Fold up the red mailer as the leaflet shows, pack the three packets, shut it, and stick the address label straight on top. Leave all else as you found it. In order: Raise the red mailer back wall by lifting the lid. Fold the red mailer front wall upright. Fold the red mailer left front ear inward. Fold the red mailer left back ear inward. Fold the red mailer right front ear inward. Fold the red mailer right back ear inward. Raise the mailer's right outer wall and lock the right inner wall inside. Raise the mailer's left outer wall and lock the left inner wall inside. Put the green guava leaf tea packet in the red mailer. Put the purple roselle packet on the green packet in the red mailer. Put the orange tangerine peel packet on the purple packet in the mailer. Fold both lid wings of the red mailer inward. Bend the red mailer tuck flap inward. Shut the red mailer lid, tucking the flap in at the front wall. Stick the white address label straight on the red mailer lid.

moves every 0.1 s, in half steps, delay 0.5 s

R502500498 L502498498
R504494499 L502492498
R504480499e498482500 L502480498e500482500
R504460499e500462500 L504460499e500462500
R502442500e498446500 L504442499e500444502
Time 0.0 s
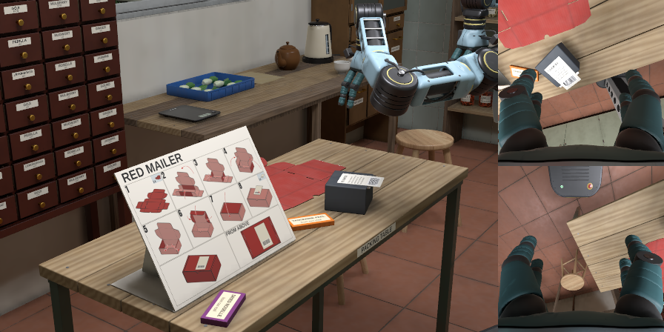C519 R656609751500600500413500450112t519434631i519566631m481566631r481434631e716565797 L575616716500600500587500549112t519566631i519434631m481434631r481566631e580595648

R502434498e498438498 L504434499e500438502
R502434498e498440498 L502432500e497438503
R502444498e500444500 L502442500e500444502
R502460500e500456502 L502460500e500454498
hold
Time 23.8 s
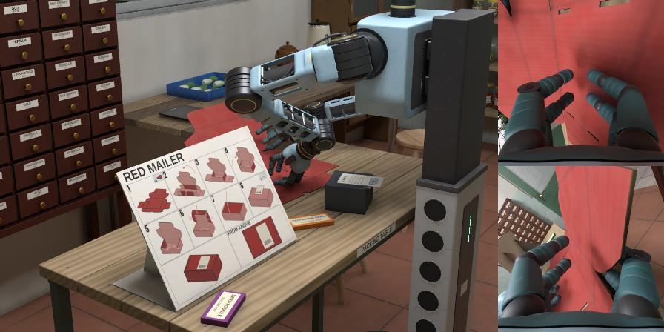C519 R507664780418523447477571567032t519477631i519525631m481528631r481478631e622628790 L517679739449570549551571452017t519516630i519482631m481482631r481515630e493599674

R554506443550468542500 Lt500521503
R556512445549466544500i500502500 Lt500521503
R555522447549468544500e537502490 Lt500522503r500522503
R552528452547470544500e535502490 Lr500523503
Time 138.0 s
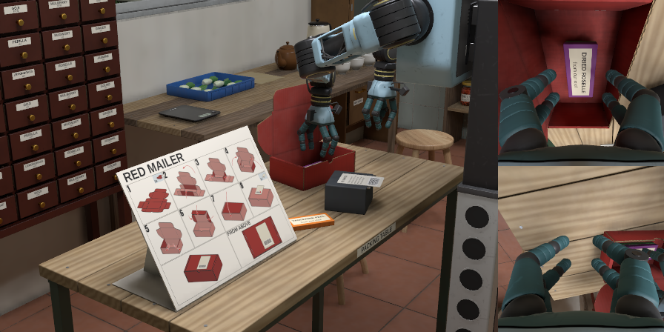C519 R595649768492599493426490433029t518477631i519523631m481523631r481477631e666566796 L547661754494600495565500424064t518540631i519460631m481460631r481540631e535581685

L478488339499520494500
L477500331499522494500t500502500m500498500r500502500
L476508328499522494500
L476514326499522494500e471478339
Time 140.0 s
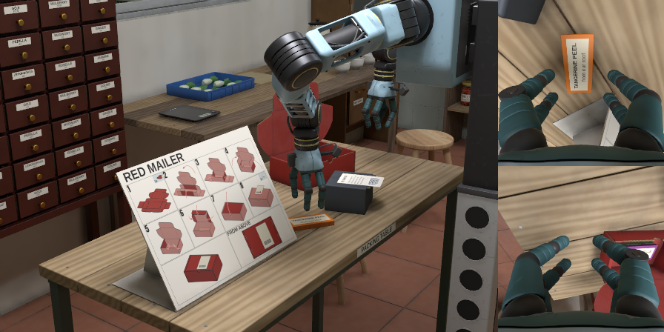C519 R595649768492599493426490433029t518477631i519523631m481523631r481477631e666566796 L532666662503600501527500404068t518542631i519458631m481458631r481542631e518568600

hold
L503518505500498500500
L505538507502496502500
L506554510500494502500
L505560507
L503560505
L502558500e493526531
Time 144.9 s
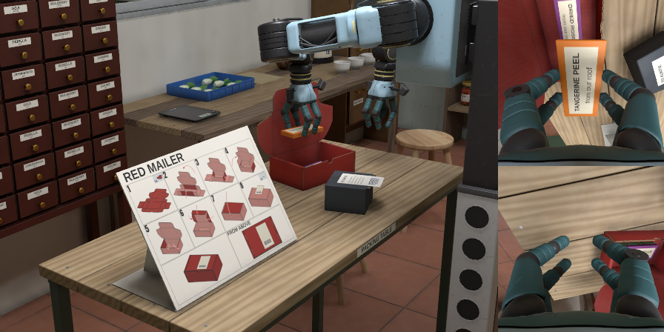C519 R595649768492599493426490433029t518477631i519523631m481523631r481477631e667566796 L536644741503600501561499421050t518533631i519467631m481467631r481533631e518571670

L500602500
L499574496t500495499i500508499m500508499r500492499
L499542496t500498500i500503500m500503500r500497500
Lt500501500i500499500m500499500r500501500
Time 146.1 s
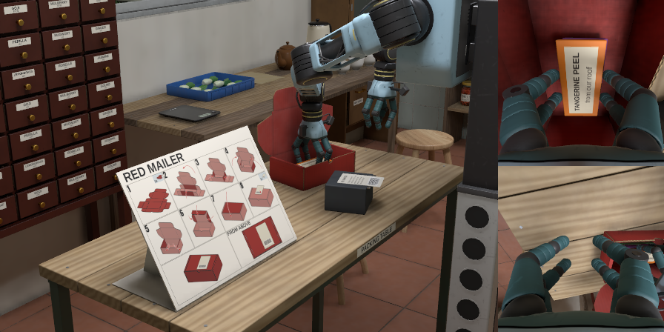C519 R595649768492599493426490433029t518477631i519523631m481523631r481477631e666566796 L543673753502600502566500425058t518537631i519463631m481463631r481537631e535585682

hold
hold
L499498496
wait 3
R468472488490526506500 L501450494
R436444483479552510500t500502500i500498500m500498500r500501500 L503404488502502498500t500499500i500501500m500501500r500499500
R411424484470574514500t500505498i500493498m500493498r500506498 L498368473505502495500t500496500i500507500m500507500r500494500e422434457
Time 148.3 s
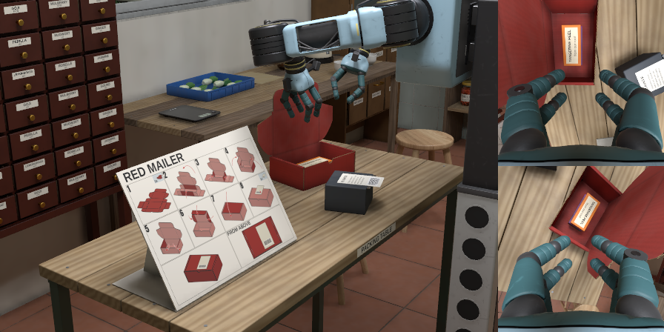C519 R568628776463587467410474534026t518479631i519521631m481521631r481479631e663565797 L533628734520596520565502424042t518531631i519472631m481472631r481529631e509567648

R491528504492510500500 L419558531519500482500t500494499i500508498m500509498r500492498
L429572539518500484500t500499500i500501500m500501500r500499500
L454572541t500496499i500505499m500505499r500494499
L482562535508498494500t500499500i500499501m500499501r500501501
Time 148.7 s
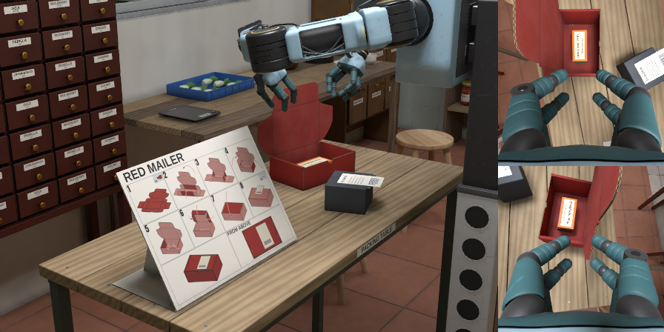C519 R566631791450576459430493571026t518479631i519521631m481521631r481479631e665566797 L515620728538585536565503424035t518527631i519476631m481475631r481524631e508569633

L499540522504498499500t500497500i500503500m500503500r500497500
Lt500501501i500498501m500498501r500502501
Lt500500501
hold
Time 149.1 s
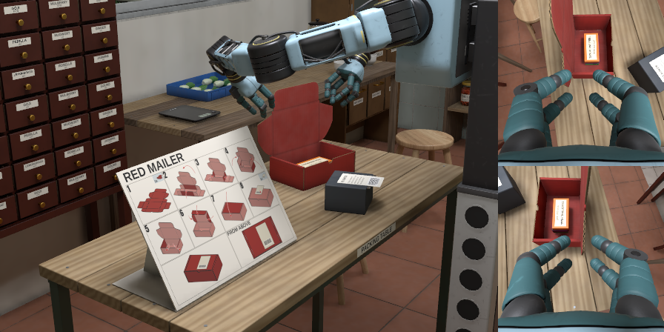C519 R565635793448574458434497575026t518479631i519521631m481521631r481479631e664568797 L504627732547577543565503424026t518523631i519480630m481480630r481520630e509574639

hold
R500500498 Lr500501500
hold
hold
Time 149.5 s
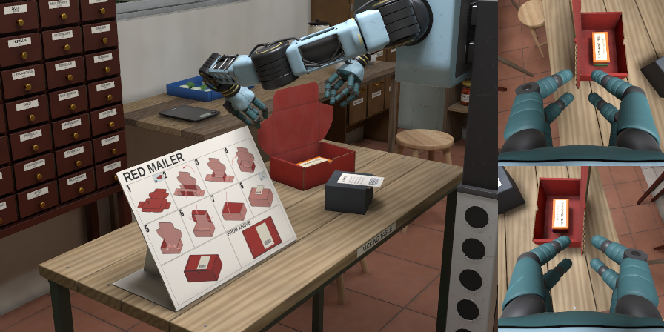C519 R565635793448574458434497575026t518479631i519521631m481521631r481479631e664568797 L501635737549574546565503424023t518521631i519481630m481481630r481519631e512579646

R501498496
hold
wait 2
R488514489500500498500t500501500 L512516509498502498500t500498500i500501500m500501500r500499500
R477532482498502498500t500505498i500493498m500493498r500506498 L522532521497502497500t500494498i500507498m500507498r500493498
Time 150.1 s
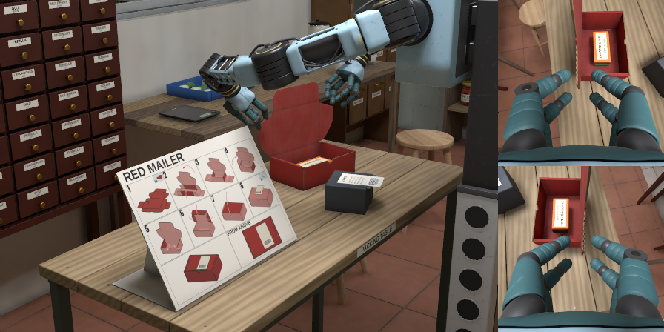C519 R565635793448574458434497575026t518479631i519521631m481521631r481479631e664568797 L501635737549574546566504425026t518521632i519479631m481479631r481521631e512579646

R467546476t500505500i500495500m500495500r500504500e456526504 L530548531495502497500t500495500i500505500m500505500r500495500e518514554
R467548476497502497500t500505500 L529550533495500497500t500494498i500508497m500509497r500491497e520514556
R475534482t500503501i500497501m500497501r500503501 L521536523t500497501i500502501m500502501r500497501
Rt500505500i500496500m500496500r500503500 Lt500496500i500502501m500503501r500497501
Rt500505500i500495500m500495500r500504500 Lt500497501i500501502
Rt500505500i500495500m500495500r500504500 L503500497t500495501i500503501m500503501r500496501
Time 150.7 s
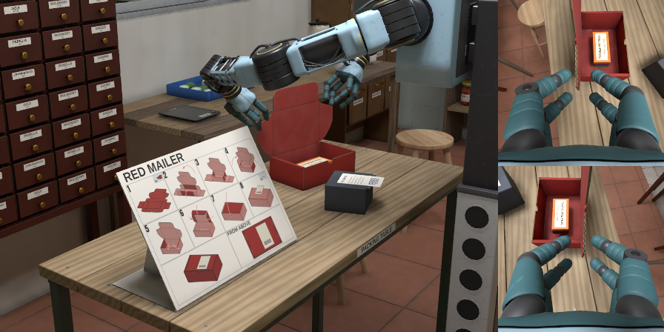C519 R564637792448574458434497575023t518480631i519520631m481520631r481480631e662569797 L502637739550574545565503424022t518519631i519481631m481481631r481519631e512580648

Rt500505500i500496500m500496500r500504500 Lt500495500i500505500m500504500r500495500
Rt500505500i500495500m500495500r500504500 Lt500494500i500505500m500505500r500495500
Rt500505500i500495500m500495500r500504500 Lt500495500i500505500m500505500r500494500
R501500496500504500500t500501500i500498500m500495500r500504500 L503498497500496500500t500498499i500502499m500502499r500496499
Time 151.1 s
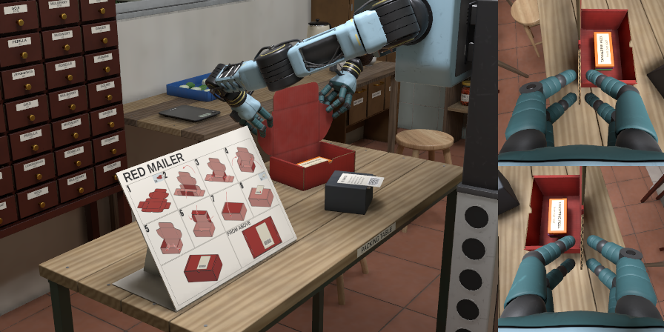C519 R559643789449574457435500576013t518486631i519515631m481515631r481484631e657573797 L506643743551574543565500424011t518513631i519486630m481486630r481513631e515582655

R504502491500524498500i500501500m500501500r500504501 L508500492500478500500t500490494i500516492m500515492r500485492
R510504482500546498500r500504500 L515504487500456500500t500481488i500529482m500528482r500473482
R514504476502560498500t500511495i500485493m500486493r500512494 L519502482500442500500t500477485i500535475m500534475r500468476
R515500473502562500500t500519490i500472484m500471483r500524485 L523502481502438500500i500533476
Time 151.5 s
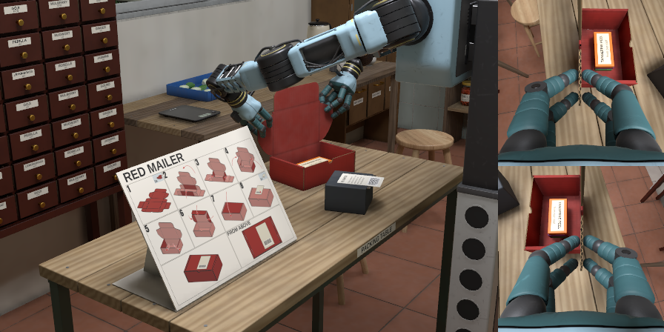C519 R559643789449574457435499576001t518492631i519510631m481510631r481489631e657573797 L506644743551575543565500424001t518507631i519490631m481490631r481509631e515582655

R510500474500558502500t500525485i500464475m500462473r500531477 L522502483502440498500m500533476e489488424
R508498475498556502500i500466476 L522502486500442498500
R503498476498554502500 L521502488500444498500r500470478
R503498476498554502500r500529478 L521502490500446498500
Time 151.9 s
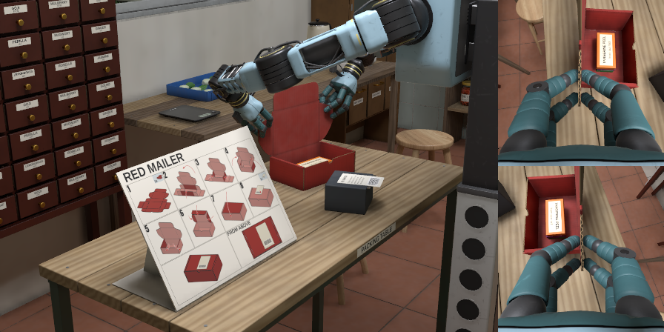C519 R559644789445575462443500582001t518492632i519510632m481510632r481492631e659571797 L507644743546575548572500430000t518505630i519492631m481492631r481505630e514582650

R501498476500556502500 L523502491500444498500
R500500475500560502500 L525502491500442498500
R496498474500566502500 L528504494500436498500
R492498473500572502500 L531502499500430498500
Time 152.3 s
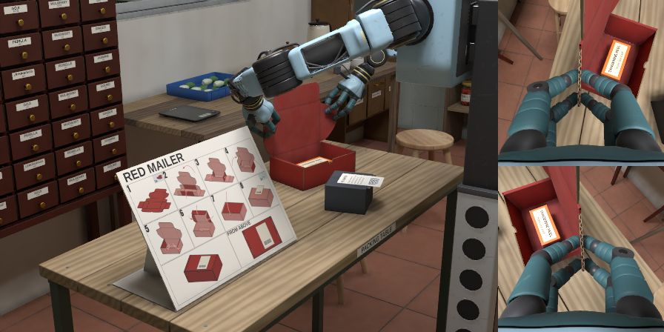C519 R561644785436575483473499596000t518494631i519507631m481508631r481495630e665568796 L510644741528575560591501458000t518505630i519493630m481492630r481505630e512581636

R488498473502576502500 L530502503500426500500
R486498472502576502500 L529502507502424500500
R483496474502576502500e434602466 L526500510502422500500
R482496473500576502500e430616447 L525500514502422500500
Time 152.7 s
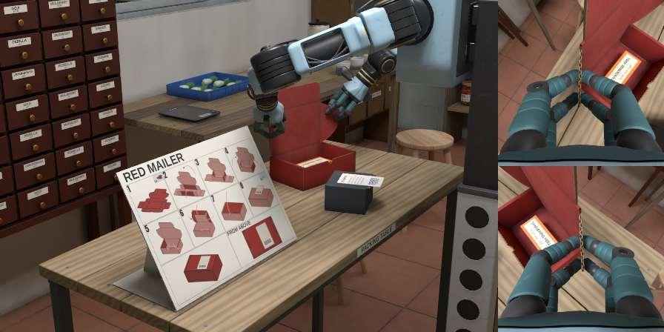C519 R562644782434575502502499600000t518494631i519507631m481508631r481495630e666571795 L513644740508575566599500487000t518505630i519493630m481492630r481505630e511578631

R479498475500578502500e427626426 L525500516502422500500e551574571
R481498477500574500500e428624410 L525500518500426500500e565578574
R488500483500554500500e448590424 L520500513500446500500e556562558
R496500489500526498500t500518489i500473483m500471481r500523485e478550452 L511500505500472500500t500484491i500526484m500527484r500476485e536536529
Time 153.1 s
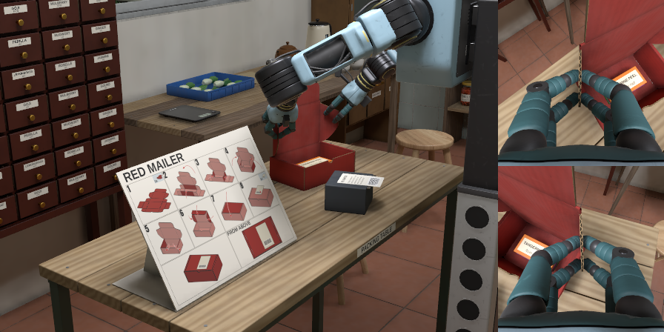C519 R561644778439574528540499592000t518494631i519507631m481508631r481495630e661581793 L517644740483575564597500525000t518505630i519493630m481492630r481505630e514586631

R508500500500486500500t500506497i500490496m500489495r500508496e532508487 L497500493500514500500t500494498i500510496m500510496r500491496e511514478
R518500510500450498500t500499500i500501500m500501500r500499500e580476510 L487500485500550502500t500501500i500499500m500499500r500501500
R523500518500430500500t500497500i500503500m500503500r500497500e604454522 L478500481500570502500t500503500i500497500m500497500r500503500
R520498519500426500500t500495500i500505500m500505500r500496500e597436533 L475500482500574500500t500505499i500495499m500496499r500505499
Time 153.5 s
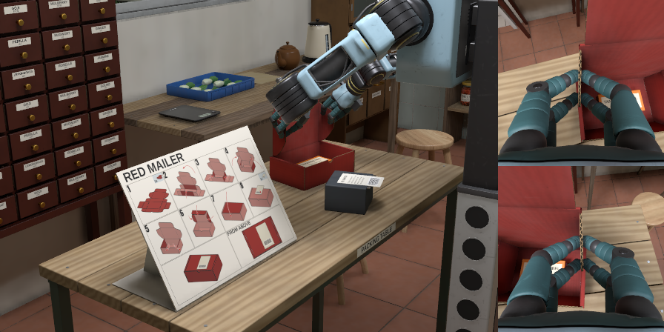C519 R557644775455574550574500567000t518495631i519507631m481508631r481495630e650600784 L520644742459574552578500562000t518505630i519492630m481492630r481505630e522598640

R518494521500432500500t500482499i500516499m500516499r500482500 L475496484500568500500t500517500i500484500m500485500r500518500
R516490518500438500500t500485500m500518499r500485501 L476492486500562498500i500487500m500483499r500516500
R519484517500446500500i500510500m500515499 L479486483502554500500t500511501m500485500r500511501
R524478514500452500500m500504499 L480478479502548498500i500497500m500496500
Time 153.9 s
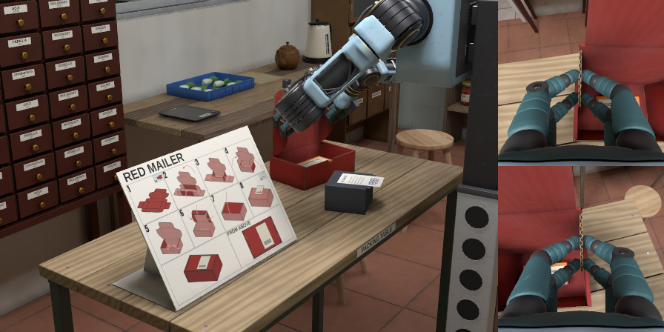C519 R558644775456574551576500566000t518493631i519508631m481509631r481493630e651605779 L520644742458575551577500564000t518506630i519491631m481491631r481506630e525602640

R535462508500460502500m500497500r500498500 L483462465502540500500m500502500
R545454508500464502500 L484452455500536498500r500501500
R545464521499458504500 L473462459504542499500
R535482535500450508500 L458480470509548498500
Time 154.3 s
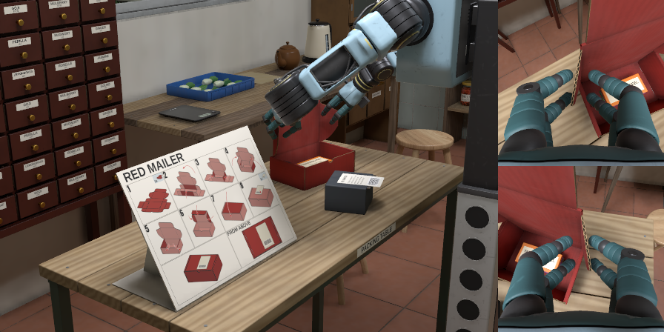C519 R561644778439575528541499591029t518477631i519522631m481525631r481479631e667590786 L517644740483575564597500526028t518522630i519478631m481476631r481521630e518591629

R522496546499450512500 L448496484513550497500
R514502548499456514500t500498500i500502500m500502500r500497500 L450502495513544497500t500502500i500498500m500499500r500503500
R508504545499462514500 L459504501513540497500
R503506540499464512500r500498500 L467508503513538497500r500502500
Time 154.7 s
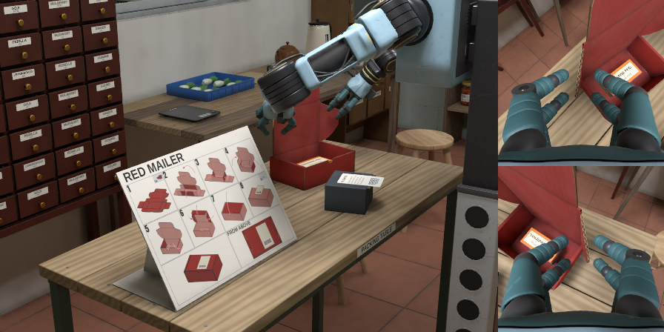C519 R565639779435574515521500598032t518476631i519524631m481525631r481477631e672578790 L514639736496574567600500506031t518524631i519476631m481475631r481523631e515585624

R496512536499464514500 L472512508515538495500
R487518532496462516500 L472520516515540495500i500499500
R470532530493454521500 L472534531520546492500
R458540529492448527500 L474544541523550489500
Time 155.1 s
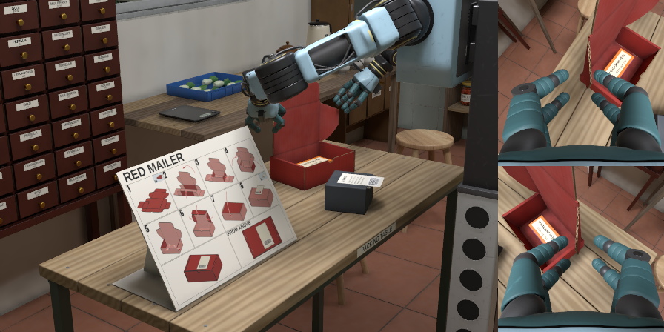C519 R569637785430571496495500600033t518476631i519525631m481524631r481476631e676563792 L508637732515571569598499480032t518524631i519476631m481475631r481524631e513580621

R465532519493458523500 L486536536519540490500
L495520521512524494500
hold
hold
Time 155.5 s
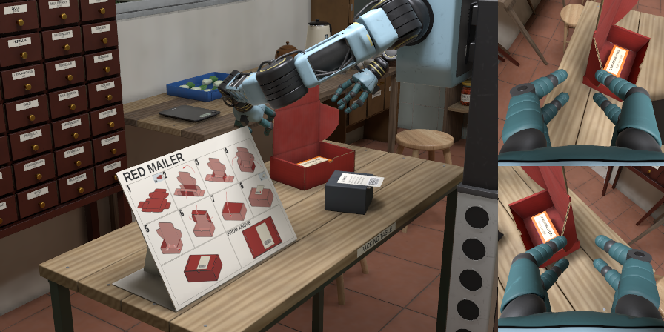C519 R569639791428567481475500597036t518474631i519526631m481526631r481474631e675565792 L502639734531565569592499460035t518526631i519474631m481475631r481526631e514585627

hold
R500500498 L501500496
hold
hold
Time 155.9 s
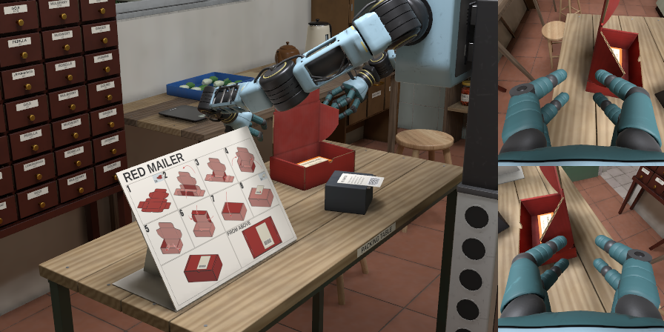C519 R564645795427557461453500588036t518474631i519526631m481526631r481474631e669580791 L499645740551556566580499440036t518526631i519474631m481475631r481526631e517590646

R497506485498488508500 L521506499508508500500
R493510470499478514500e479532493 L541512499517516498500
R484512453498468516500e465542492 L556514505517524498500
R475508447499466512500e458540494 L561510512513528499500
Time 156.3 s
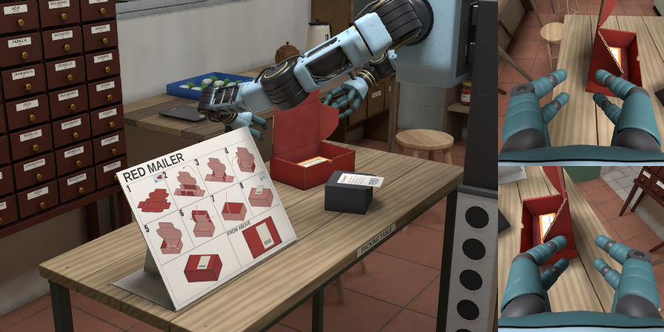C519 R564644794427556461452499588036t518474631i519526631m481526631r481474631e669581791 L500644739551556565579500439036t518526631i519474631m481475631r481526631e517590646

R468506441499470506500e458534496 L563504523506524499500
R462502442500480502500i500499500e462528497 L561502528502518500500
R459500447t500504500i500493499m500494499r500507499e466522498 L556500533t500496499i500506499m500506499r500493499
R457498455t500508498i500486496m500487497r500514496e468518497 L547498535t500492498i500513497m500513497r500487497
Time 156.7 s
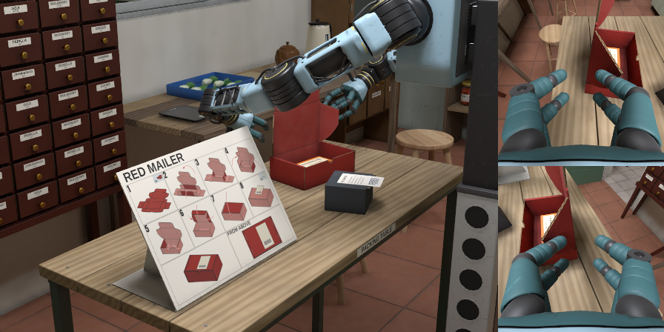C519 R563646793428554457448499586036t518474631i519526631m481526631r481474631e667583790 L502645740553554565577501436036t518526631i519474631m481475631r481526631e518591647

R461498466t501513496i500480493m500480494r500520493 L535498535t500488497i500520494m500519494r500480494
R464496477r500516495 L525498533i500516495m500515495r500485495
R469498485t500508498i500490497m500492498r500508498 L518498529t500491498i500511497m500509498r500491497
R472498489t500508499i500493499m500495499r500506499 L513498525t500493499i500505499m500502501r500497500
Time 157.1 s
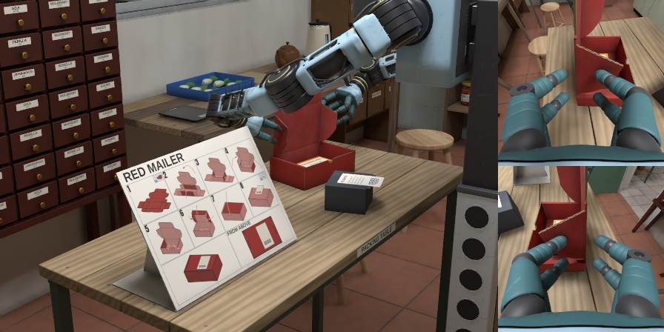C519 R559647785433550445435496576035t518475631i519526631m481526631r481474631e661588789 L512647743562550561568504427035t518525631i519474631m481475631r481526631e520593651

R475498492t500506499i500493499m500495499r500507498 L511498523t500494499i500503500m500502501r500497500
R481498494t500506499i500491498m500491497r500512496 L508498518t500493498i500505499m500506498r500493498
R487498495t500506498i500489496m500489496r500513494 Lt500494499i500508498m500510497r500490496
Ri500488495m500488495r500513494 L507498506t500495499i500510497m500511496r500488495
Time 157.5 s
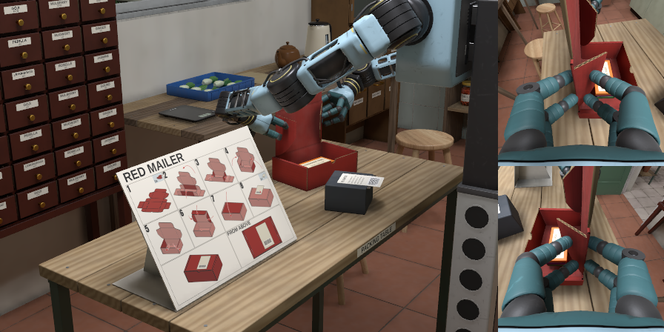C519 R552647779434550444434496575011t519484628i519511627m481510627r481491626e657591789 L518647748563550559566504425014t518517629i519487628m481490626r481509627e522593654

R494498490 Lt500494498i500511496m500512495r500487494
Ri500489495r500513493 Li500512495m500513494r500486493
Rr500514493 Lt501493497m500514494r500485493
R496498491t500504499i500492497m500491497r500510495 Lt500495498i500509496m500510495r500489495
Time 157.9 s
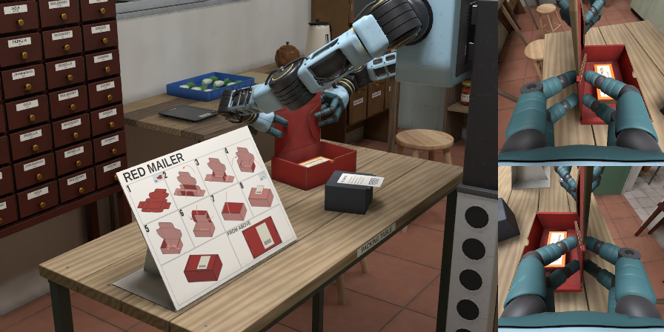C519 R548647778434550444434496575003t518489628i519509628m481509627r481492627e654592789 L519647752563550559567504426004t518510628i519490628m481491628r481508627e523593658

R498498491t500501500i500497499m500497499r500503499 L508498502t500498500i500503499m500503499r500496499
R500498492t500499500i500501500m500501500r500499500 L508498500t500501500i500499500m500499500r500501500
R502498492t500498500i500502500m500502500r500498500 L507498497t500503500i500497500m500497500r500503500
R503500495t500498500i500502500m500502500r500498500 L505500495t500503500r500503500
R509500498 L500500490
R513500499t500497500i500502500m500502500r500497500 L499500485t500504500i500496500m500496500r500504500
R518498500i500502500m500502500 L497500479t500507502i500493502m500492502r500507503
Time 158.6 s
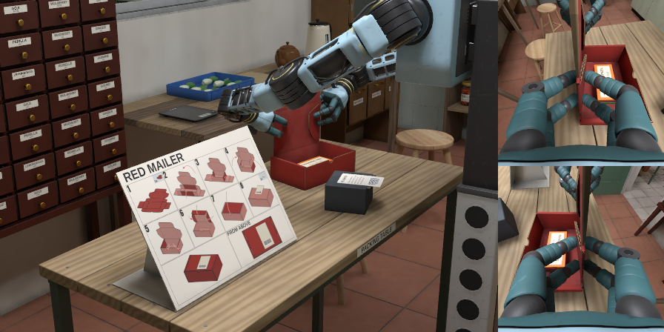C519 R548647779434550444434496575004t518489628i519509628m481509628r481492627e654592789 L519647753563550559567504426004t518510628i519490628m481491628r481508627e523593659

R524498503t500495500i500506500m500506500r500494501 L494500474t500510502i500489502m500488502r500511503
R527498506t500492501i500509501m500509501r500491502 L490498471t501510502i500489502r500510503
R529500509t500489502i500512502m500513502r500488503 L488498473t501511501i500492501m500492501r500510502
R532500513t500489502i500511502m500509502r500490503 L482498471t501509501m500496501r500507501e489492485
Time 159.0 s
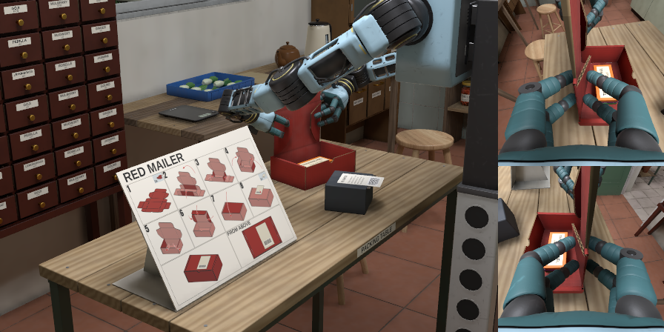C519 R548647778434550444434496575010t518486629i519513628m481512628r481490627e654592789 L519647752563550559567505426011t518514629i519487628m481487628r481511627e523593658

R532500520t500491501i500505501r500493502 L476498470
R533500526t501494501r500496501 L468498468t500499500
R534500532502498502500t500501500 L464496467t499496499i500504499m500504499r500497499
R541506538505494503500t500504500 L463484465t499492498i500510498m500510498r500491498
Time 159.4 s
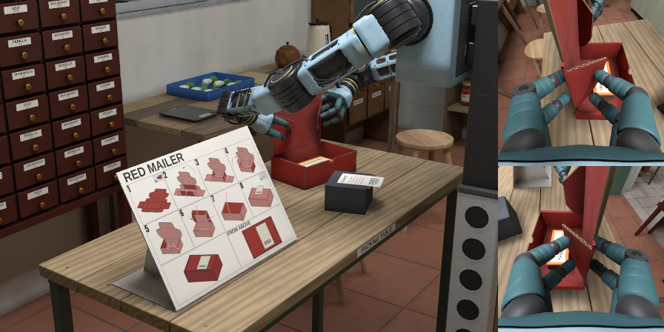C519 R552647779434550444434496575026t518478629i519521629m481520629r481483628e656591789 L518647749563550559567505426034t519525631i519476631m481476630r481521630e522594655

R543512547513488505500t500501500i500499500 L461468464498500502500t500499500i500501500m500501500r500499500
R536520547528472511500t500501500i500501500m500502500r500497500 L467438476495500505500t500496499i500504499m500504499r500496499
R520524546545458519500 L472412489492500508500t500499501i500496501m500496501r500504501
R506528538556446523500t500501500 L482388506489500512500
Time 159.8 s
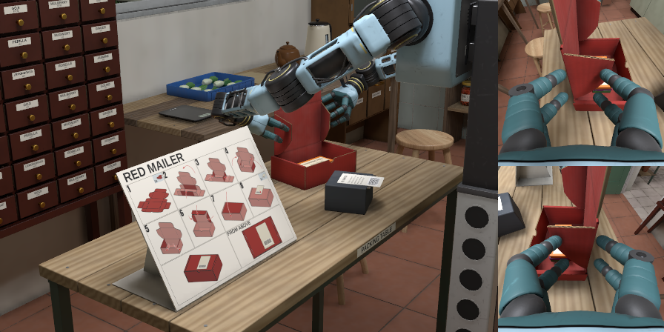C519 R557647783434550444434496575044t519467631i519528631m481527631r481474631e660590789 L514647744563550559567505426042t519531631i519473631m481473631r481526631e520593652

R497528532560442524500e449508507 L490380516487500513500t500501501i500498501m500498501r500502501
R492530527562440525500e449506507 L506386526484500515500t500497499i500505499m500505499r500495499
R486532524562438525500e447506506 L523402532484500515500t500499500i500499500m500501500r500500501
R479536518560436524500 L545422543484500517500t500499500i500499500m500499500r500501500e485450521
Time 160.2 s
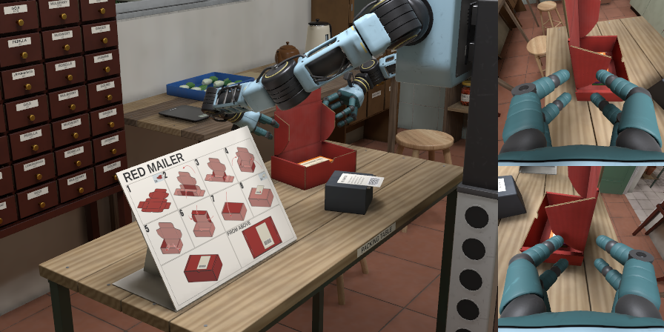C519 R563649790437553443428487568041t519470631i519528631m481528631r481473631e661589789 L508641740562552559567504426032t519526630i519478630m481479630r481521630e518591649

R471542512558436524500t500499500i500502500m500502500r500498500 L566438554484500517500i500499500m500499500r500501500e490454535
R458548503554432523500 L587454567484500515500t500497499i500505499m500505499r500494499e499460551
R448556496552430522500 L601470577487500513500t500498500i500502500m500501500r500499500e508470565
R439560488548428521500 L609488587490498510500t500496499i500505499m500506499r500494499
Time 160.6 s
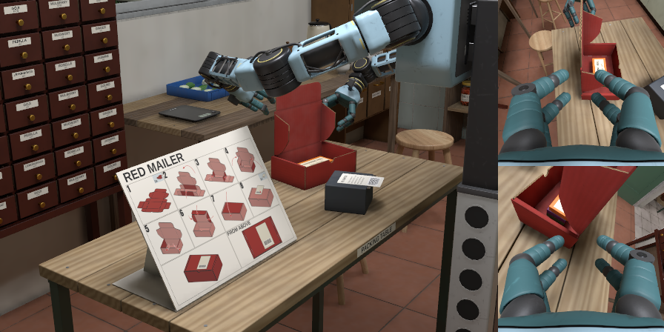C519 R563655796449565444415456527041t519471631i519528631m481529631r481471631e652591790 L507622744557562554567504425030t518524631i519478630m481479631r481522631e512580646

R438560486547430519500 L603504585t500501501i500498501m500499501r500501501
R454544487534450514500 L576508561t500500501i500499501m500498501r500502501
R474524490521472507500 L542506532i500498501
L517502508502500500500r500502500
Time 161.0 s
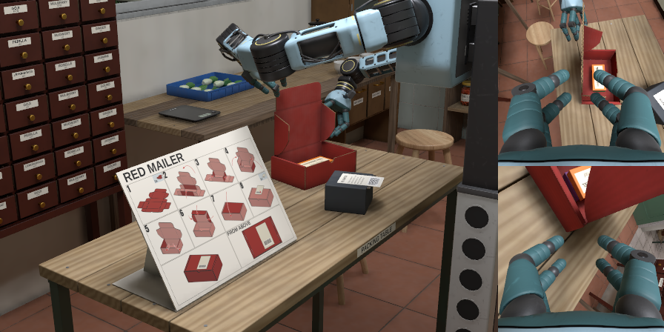C519 R558662798458574448418444486043t519470631i519530631m481530631r481470631e645593790 L517614752551571548566503425028t518523631i519478630m481479630r481521631e511575650

hold
hold
hold
hold
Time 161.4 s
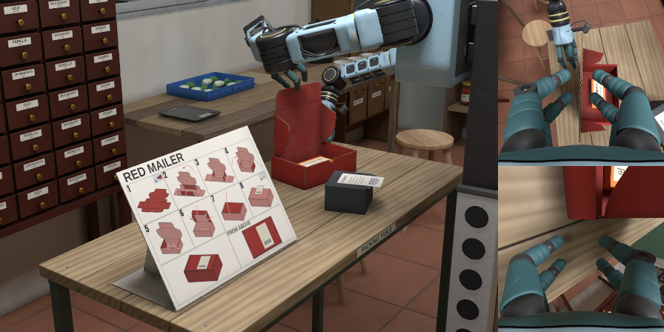C519 R549671797468582452436444447044t519470631i519530631m481530631r481469631e628595786 L532614765549574546567502426028t518522631i519478631m481480631r481521631e514573662

R491502484 L509508504t500498500i500501500m500501500r500499500
R482506469 L518518510500502502500t500495498i500506498m500507498r500493498
R473510455500502500500 L527528515502502502500t500497500i500504500m500503500r500496500
R472510453 L529532517t500495498i500507498m500507498r500493498
R474510451 L531532517502502500500t500498501i500502501m500502501r500498501
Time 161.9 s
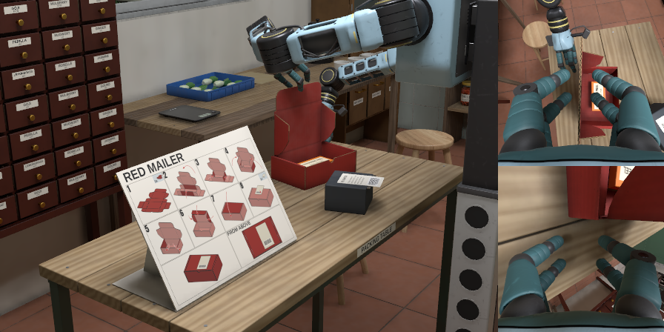C519 R549672796469583454437445444044t519470631i519530631m481530631r481469631e627595786 L533614765548574546567503426028t518522632i519478631m481479631r481522631e515573663

R482508453500502500500 L527530516502502500500t500496499i500506499m500507498r500494498
R490504463 L522520511t500489496i500516494m500517493r500483493
Lt500496501i500503501m500503501r500497501
Lt500499502i500500503m500500503r500501503
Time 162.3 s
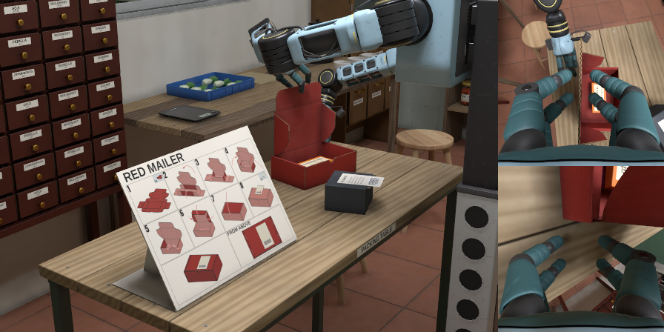C519 R546673792469583454437445445044t519470631i519530631m481530631r481469631e625597784 L535618767548575546566503425020t518518631i519482630m481482631r481518630e517575666

L502500498t500503502i500497502m500498502r500503502
R500498498 Lt500490495i500516493m500516493r500484493
Lt500480489i500530482m500529482r500471483
Lt500478488i500531479m500532478r500468479
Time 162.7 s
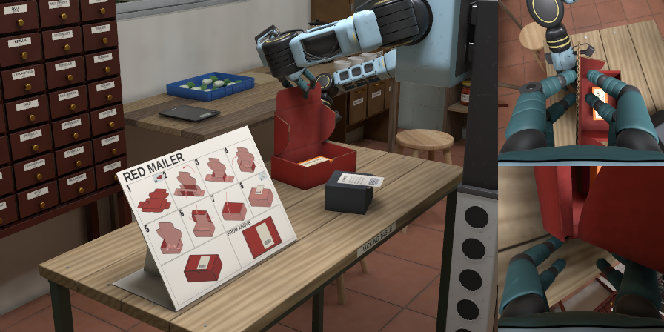C519 R543675785468583454436446445044t519470631i519530631m481530631r481469631e625598783 L539622770549574546565504424002t518510628i519492628m481492628r481508628e519577668

L501498494503500503500t500480489
L507500487517500516500
L513504480534502530500t500481489e473504440
L518508473548502542500r500470479
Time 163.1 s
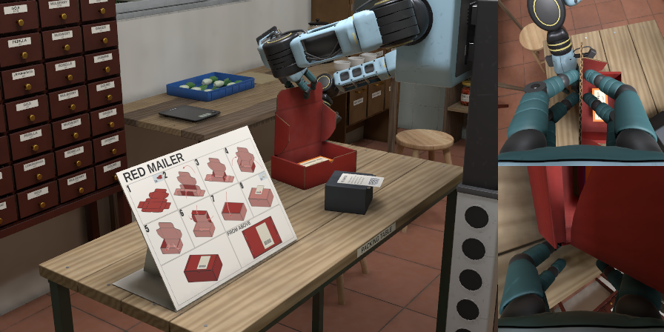C519 R543674785468583454436445445044t519470631i519530631m481530631r481469631e625598783 L540622770549574546565504424001t518509630i519492629m481492630r481508629e519577668

L521510470555502547500
L523516470554504549500
L521518472554504549500
L522524474554506551500
